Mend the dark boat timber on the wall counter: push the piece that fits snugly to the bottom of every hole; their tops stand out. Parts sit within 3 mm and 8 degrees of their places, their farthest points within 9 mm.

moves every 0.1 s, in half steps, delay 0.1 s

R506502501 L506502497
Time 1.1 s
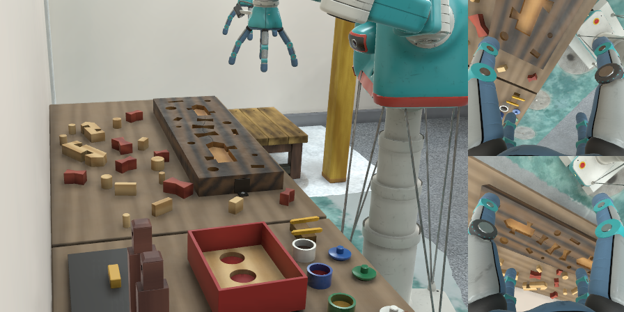C521 R509577706499600500498500400126t500427623i572500623m500572623r428500623e556500757 L515577607500600497501503600126t500573623i573500623m500427623r427500623e557533541

R503504494 L502506496
R503516492e482550520 L501518494e454534542
R503530494e480570524 L500532496e452558544
R502544496e479582526 L500546496e452570544
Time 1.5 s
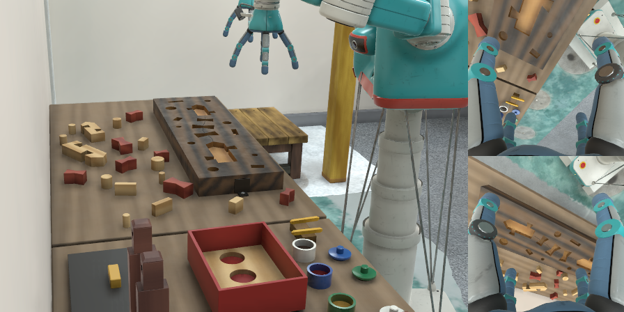C521 R509581706499600500498500400126t500427623i572500623m500572623r428500623e555505758 L515581607500600497501503600126t500573623i573500623m500427623r427500623e556538541

R501552494e478584524 L502554496e452570542
R505552494e478582522 L504552496e454568542
R504548496e480578522 L502548496e454562542
R504540496e482574520 L502542496e456556542
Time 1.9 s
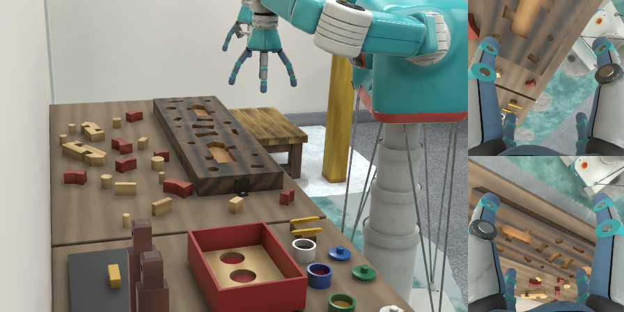C521 R509592706499600500498500400126t500427623i572500623m500572623r428500623e553517760 L515592607500600497501503600126t500573623i573500623m500427623r427500623e554551541

R503538494e484572521 L502540496e456554542
R503538494e484572519 L502540496e456554540
R503542494e484574521 L502542496e456556540
R504544496e482578522 L502544496e456558540
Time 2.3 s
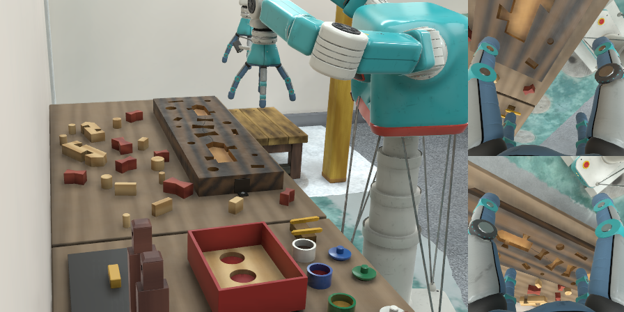C521 R509600705499600500498500400126t500427623i572500623m500572623r428500623e551528761 L514600607500600497501503600126t500573623i573500623m500427623r427500623e553562541

R504538496e484574523 L502540496e458556540
R502536496e484574523 L504538496e458554538
R505530494e486572523 L504532496e458552540
R505518494e488564521 L502520496e458542540
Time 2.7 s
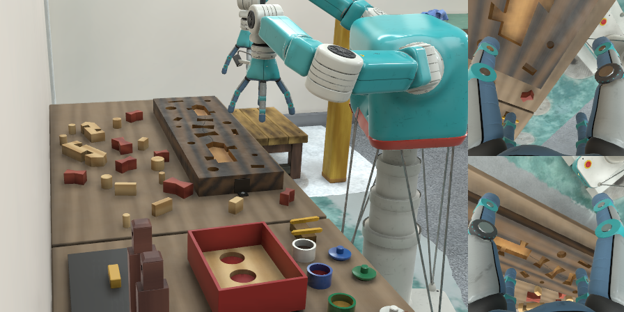C521 R509608706499600500498500400126t500427623i572500623m500572623r428500623e549539763 L515608607500600497501503600126t500573623i573500623m500427623r427500623e551572541

Re490546519 L502506496e460524540
hold
L504500496
hold
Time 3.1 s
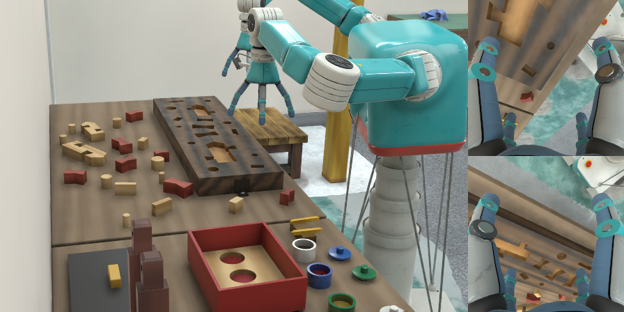C521 R509608706499600500498500400126t500427623i572500623m500572623r428500623e549542764 L515608607500600497501503600126t500573623i573500623m500427623r427500623e551575541

R502502496
L503496492502500500500
Re495520514 L503480484506500501500e480482524
L507472471508500501500e495462514
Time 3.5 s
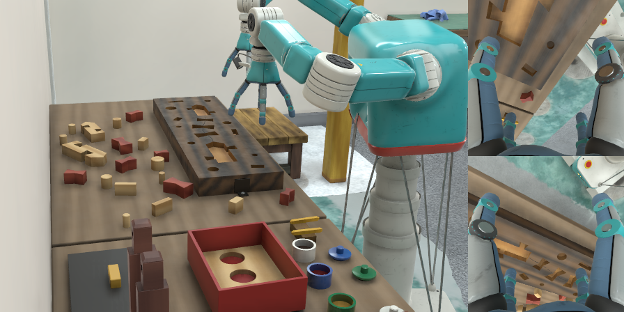C521 R509608706499600500498500400126t500427623i572500623m500572623r428500623e549542764 L515606605500600499501501600126t500573623i573500623m500427623r427500623e552573540

L510482453e506462503
L511494447
L508500459
L504504474
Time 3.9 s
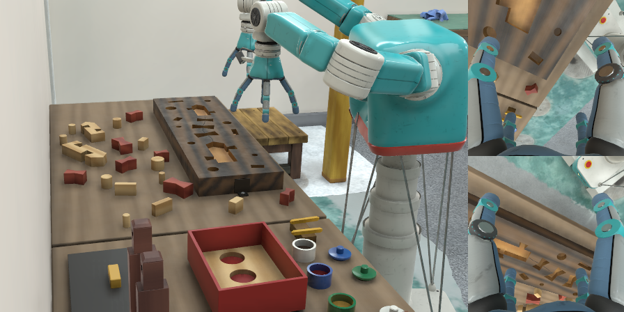C521 R509608706499600500498500400126t500427623i572500623m500572623r428500623e549542764 L516604597500600500501500600126t500573623i573500623m500427623r427500623e561567533

L503502488
hold
hold
hold
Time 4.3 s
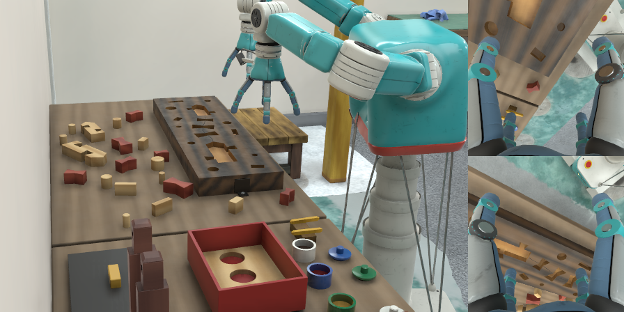C521 R509608706499600500498500400126t500427623i572500623m500572623r428500623e549542764 L517603596500600500501500600126t500573623i573500623m500427623r427500623e562567533

hold
L503504494
L503504492
L505504492
